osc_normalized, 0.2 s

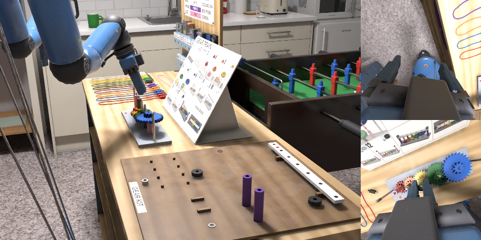R 465 40 133, 30 -17 -94, -51 -86 0, 15. L 349 538 154, 0 0 -100, 60 -80 0, 94. Base. Camera -214 -1206 524, 52 78 -34, 83 -56 -3

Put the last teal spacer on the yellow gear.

[0.001, 0.001, -0.064, 0.000, 0.000, 0.000, 1.00, 0.000, 0.000, 0.000, 0.000, 0.000, 0.000, -1.00, 0.000, 0.000, 0.000]
